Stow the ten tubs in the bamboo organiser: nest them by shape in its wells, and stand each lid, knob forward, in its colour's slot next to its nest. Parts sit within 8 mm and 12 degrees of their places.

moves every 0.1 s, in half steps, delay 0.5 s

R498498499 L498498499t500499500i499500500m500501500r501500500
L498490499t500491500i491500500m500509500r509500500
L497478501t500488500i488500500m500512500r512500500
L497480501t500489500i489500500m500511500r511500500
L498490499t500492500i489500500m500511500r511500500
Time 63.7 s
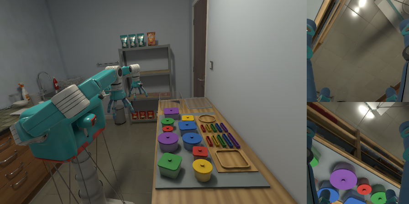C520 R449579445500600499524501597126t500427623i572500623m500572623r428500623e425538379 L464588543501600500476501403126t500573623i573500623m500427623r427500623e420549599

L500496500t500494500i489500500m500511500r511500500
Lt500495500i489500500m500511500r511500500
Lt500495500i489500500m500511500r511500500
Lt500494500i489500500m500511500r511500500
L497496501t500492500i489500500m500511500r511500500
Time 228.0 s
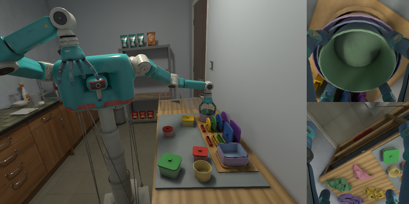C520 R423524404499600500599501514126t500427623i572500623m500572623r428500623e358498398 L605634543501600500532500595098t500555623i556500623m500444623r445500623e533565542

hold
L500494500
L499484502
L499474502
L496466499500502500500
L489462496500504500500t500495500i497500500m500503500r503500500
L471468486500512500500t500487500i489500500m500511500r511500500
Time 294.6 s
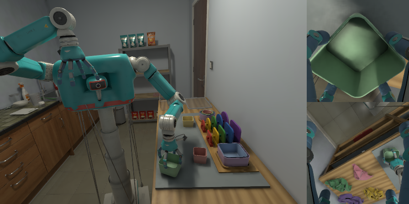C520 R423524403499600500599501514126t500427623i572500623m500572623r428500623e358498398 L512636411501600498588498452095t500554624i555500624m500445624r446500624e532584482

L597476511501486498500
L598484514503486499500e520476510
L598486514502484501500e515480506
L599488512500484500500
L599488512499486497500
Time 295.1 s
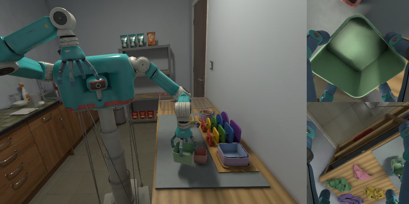C520 R423524403499600500599501514126t500427623i572500623m500572623r428500623e358498398 L533622413501600498592498461095t500554624i555500623m500445624r446500624e541576487

L599490512501486498500
L599492512501486498500
L599496512501486498500
L595500510498486499500
L580504511500488500500
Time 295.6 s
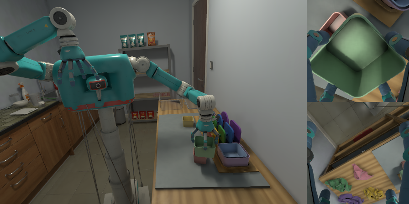C520 R423524403499600500599501514126t500427623i572500623m500572623r428500623e358498398 L560617416501600499597499475095t500554624i555500623m500445624r446500624e547569489

L563508510501490498500
L535506505
L510502502501498498500
hold
hold
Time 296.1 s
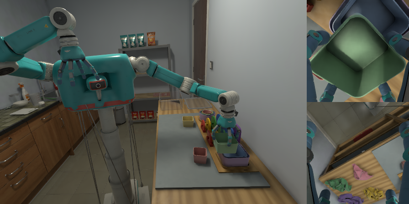C520 R423524403499600500599501514126t500427623i572500623m500572623r428500623e358498398 L590617419501600499599498490095t500554624i555500623m500445624r446500624e551560481

L499496502
hold
hold
L499496502i483501500r516501500
Li483501500r516501500
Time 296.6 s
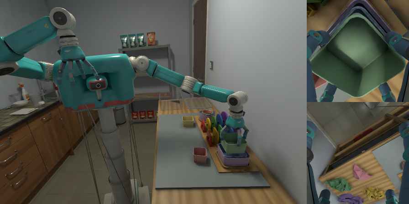C520 R423524403499600500599501514126t500427623i572500623m500572623r428500623e358498398 L596618420502600500600498493095t500554624i555500623m500445624r446500624e551559478

Li483501500r516501500
Li483501500r516501500
Li484502500r516501500
L500500500497500501500i484502500r516502500
L503506499495500502500i483502500r516502500
L503526499497500503500i483502500r516502500
L503548499i483502500r516502500
L501556498i484502500r516502500
L500550500i484502500r516502500
L499532502i483502500r516502500
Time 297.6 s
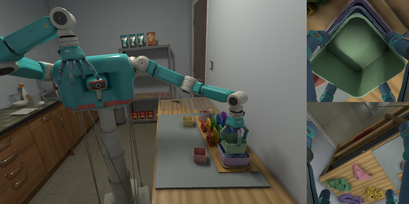C520 R423524403499600500599501514126t500427623i572500623m500572623r428500623e358498398 L597619420502600498600498493095t500554624i555500624m500445624r446500624e551559478

L499518502i483502500r516502500
L499506502t500495500i492501500m500508500r508501500
L499500502t500501500i500500501m500500501r500500501
Lt500502500i502500500m500498500r498500500
Lt500503500i503500500m500497500r497500500
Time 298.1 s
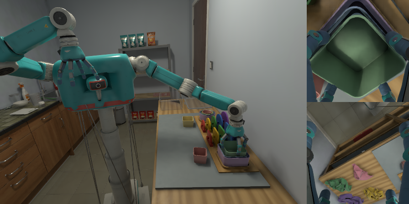C520 R423524403499600500599501514126t500427623i572500623m500572623r428500623e358498398 L597632419501600498600499493095t500554624i555500624m500445624r446500624e548562473

L499496502t500503500i503500500m500497500r497500500
Lt500504500i504500500m500496500r496500500
Lt500504500i502500500m500498500
Li502500500
L501496503m500499499
L499494502r499500499
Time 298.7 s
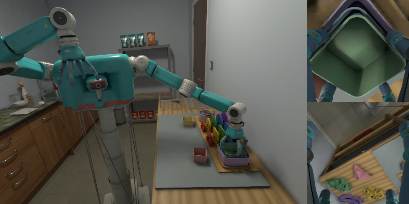C520 R423524403499600500599501514126t500427623i572500623m500572623r428500623e358498398 L597633419501600498600499493100t500556624i557500624m500443624r444500624e547562471

L499486502i500500499
L499476502
L497460507500496500500r499500500
L494448519500492500500t500497499i498500500m500503500r503500500
L485448548498484499500t500495499i495500500m500506500r505500500
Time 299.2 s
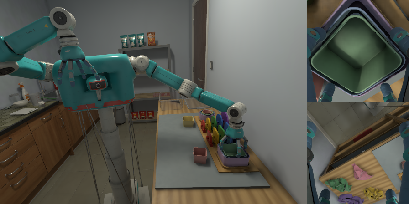C520 R423524403499600500599501514126t500427623i572500623m500572623r428500623e358498398 L597633419501600498600499493107t500561624i560500624m500440624r441500624e547562471

L474454576497474501500t500495500i494500500
L469460593499466502500m500505500r504500500e503506616
L468466595499464502500t500498500
L468480591500466500500r502500500
L468496591502466501500i495500500m500505500r505500500
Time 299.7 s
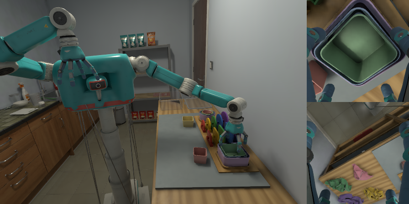C520 R423524403499600500599501514126t500427623i572500623m500572623r428500623e358498398 L596624422501600498600499498105t500559623i559500623m500441623r441500623e551562484

L470504591501464503500i499500500m500500501r501500500
L469508593499464502500t500499500m500499500
L469508593500466500500i502500500
L469510593500466500500e453512580
L470510591499464502500e447514573
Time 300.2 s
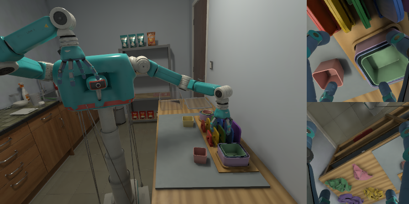C520 R423524403499600500599501514126t500427623i572500623m500572623r428500623e358498398 L589616444502600497597499526095t500555623i554500623m500446623r445500623e550562509

L470512591499464502500
L470512589500466500500
L470514591500466500500
L470514591500466500500
L470514591501466503500
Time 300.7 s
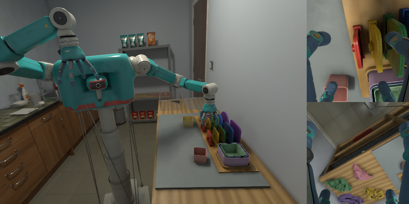C520 R423524404499600500599501514126t500427623i572500623m500572623r428500623e358498398 L580619470502600497583500556094t500554623i553500623m500446623r447500623e540564533

L470514591501466503500e432500546
L470516591500464500500
L469518589500466500500
L469520589500466500500
L475522578500470500500e439506518
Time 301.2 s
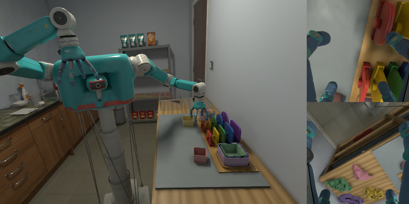C520 R423524404499600500599501514126t500427623i572500623m500572623r428500623e358498398 L572623495502600497559501581094t500554623i554500623m500446623r447500623e523564552

L479522563499476502500e444524501
L488514536500486500500e464524494
L495504513e487512495
hold
hold
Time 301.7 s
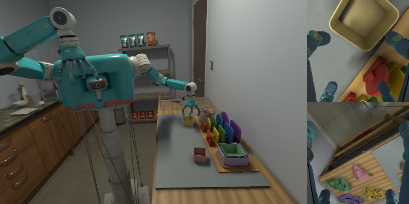C520 R423524404499600500599501514126t500427623i572500623m500572623r428500623e358498398 L564629520502600497530502595094t500554623i554500623m500446623r447500623e504563563

hold
hold
hold
L501500498
hold
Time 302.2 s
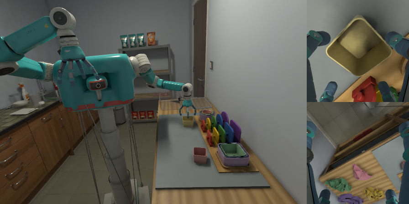C520 R423524404499600500599501514126t500427623i572500623m500572623r428500623e358498398 L561632529502600497518502598094t500554623i554500623m500446623r447500623e496567563

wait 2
L500522504502500501500
L500544504504500501500
L501540503
L501526503t500495500i495500500m500505500r505500500
L500514500t500487500i487500500m500513500r512500500
Lr512500500
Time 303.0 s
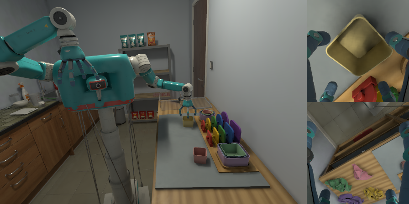C520 R423524404499600500599501514126t500427623i572500623m500572623r428500623e358498398 L561632529502600497518502598094t500554623i554500623m500446623r447500623e496567563

L500500500t500499500i496500500m500504500r504500500
Lt500495500i490500500m500510500r510500500
L499492502t500490499i483500498m500517498r517500498
L500482500
L503460486500506500500
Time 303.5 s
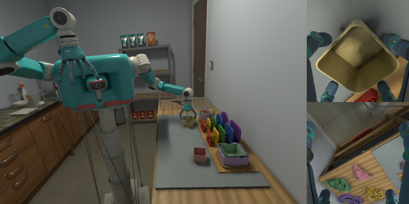C520 R423524404499600500599501514126t500427623i572500623m500572623r428500623e358498398 L561641529501600499518501598082t500547623i548500623m500452623r452500623e497571560

L510438470500512500500
L516426448500520500500
L522426434500526500500e552486493
L525430428500528500500e561488483
L525432422500530500500e567488478
L527446416500532500500
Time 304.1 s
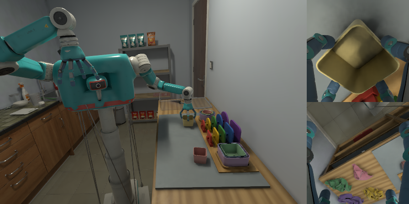C520 R423524404499600500599501514126t500427623i572500623m500572623r428500623e358498398 L562637528501600499520501598081t500547623i547500623m500453623r454500623e497569562

L529464412500534500500
L531474407500536500500
L531480407500536500500
L530482404500536500500
L529484406500536500500
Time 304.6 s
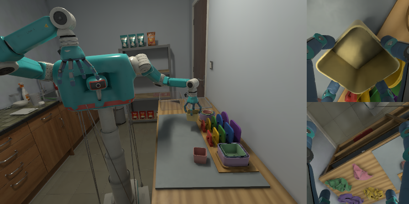C520 R423524404499600500599501514126t500427623i572500623m500572623r428500623e358498398 L567618510502600499543500590080t500547623i547500623m500453623r454500623e512564559

L531484407500536500500e560496425
L531484407500536500500e554496420
L531484407498536499500
L531486407498536499500
L531492407500536500500
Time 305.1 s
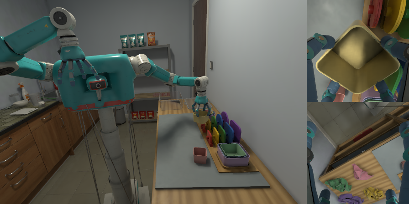C520 R423524403499600500599501514126t500427623i572500623m500572623r428500623e358498398 L575611485501600499570500571080t500547623i547500623m500453623r454500623e532562545

L531496407500536500500
L531502407498536499500
L531510407498536499500
L530524409501534498500
L530534411501534498500i485501499r515501499
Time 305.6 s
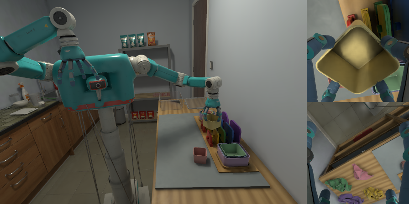C520 R423524403499600500599501514126t500427623i572500623m500572623r428500623e358498398 L584607458501600499590499543080t500547623i547500623m500453623r454500623e547560523

L524538425498528499500
L518536445498520499500i485501498r515501498
L509520473498512499500i485501498r515501498
Li485501498r515501498
Li485501498r515501498
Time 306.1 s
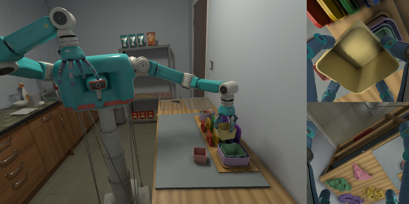C520 R423524403499600500599501514126t500427623i572500623m500572623r428500623e358498398 L592610432502600499599498510080t500547623i547500623m500453623r454500623e554557495

Li485501498r515501498
L500498500i485501498r515501498
L500498500i485502498r515502498
L502504501i485502498r515502498
L503514503497498501500i485502498r515502498
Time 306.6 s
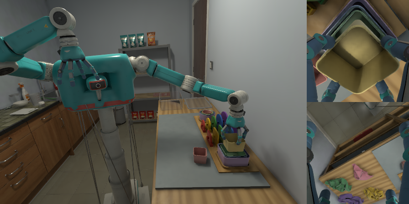C520 R423524403499600500599501514126t500427623i572500623m500572623r428500623e358498398 L596617420502600499600498493080t500547623i547500623m500453623r454500623e551558478

L502530501i485502498r515502498
L500550500499498502500i485502498r515502498
L500554500i485502498r515502498
L500546500i485502498r515502498
L502530501i485502498r515502498
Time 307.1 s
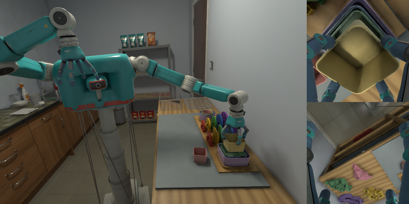C520 R423524403499600500599501514126t500427623i572500623m500572623r428500623e358498398 L597618420502600499600498494080t500547623i546500623m500453623r454500623e551558478

L499518502i485502498r515502498
L499506502t500495500i492501500m500508500r508501500
L499500502t500501500i500500501m500500501r500500501
Lt500502500i501500500m500499500r498500500
Lt500503500i502500500m500498500r498500500
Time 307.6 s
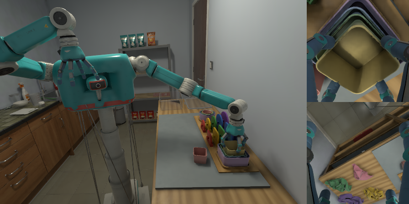C520 R424524403499600500599501514126t500427623i572500623m500572623r428500623e358498398 L597631419500600498600499495080t500547623i546500623m500453623r454500623e547562471

Lt500503500i503500500m500497500r497500500
Lt500505500i505500500m500495500r495500500
hold
L499496502t500502500
hold
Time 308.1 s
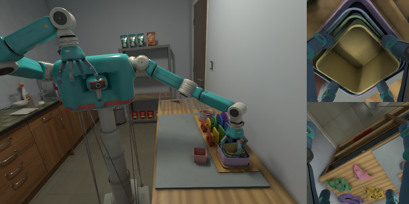C520 R423524403499600500599501514126t500427623i572500623m500572623r428500623e358498398 L597633419501600498600499495084t500549623i548500624m500451623r451500624e547562471

L499496502
L499492502
L499484502
L497474503
L488462504500502500500
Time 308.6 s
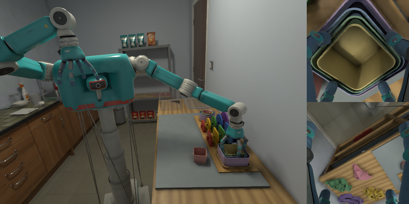C520 R423524403499600500599501514126t500427623i572500623m500572623r428500623e358498398 L597633419501600498600499495094t500554623i553500623m500447623r447500624e547562471

L474458507500504500500t500494500i497500500m500504500r503500500
L441474513500510500500t500493500i496500500
L413498517500514500500i496500500m500504500r504500500
L402512519500514500500t500498500i496500500m500504500r504500500
L400516518502514501500i496500500m500504500r504500500e485532554
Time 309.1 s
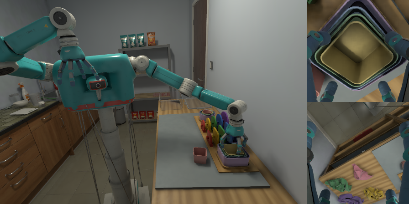C520 R423524403499600500599501514126t500427623i572500623m500572623r428500623e358498398 L597629420501600498600499495094t500553623i553500623m500446623r447500624e548561473

L403520517503516499500e480532544
L405522518500514500500t500501500i496500500m500504500r503500500
L420522515500512500500t500495500i490500499m500510499r510500499
L439522512502510501500t500500499i498500500m500502500r502500500
L467512506t500500499i502500500m500498500r498500500
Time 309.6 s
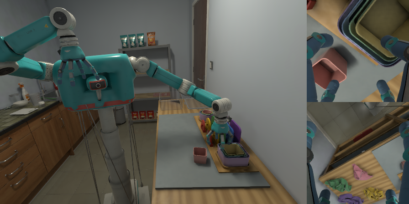C520 R423524403499600500599501514126t500427623i572500623m500572623r428500623e358498398 L577627423502600498599498484083t500547623i549500623m500451623r451500624e549566490

L488504504t500502500i505500500m500495500
Lr497500500
hold
L502496501
hold
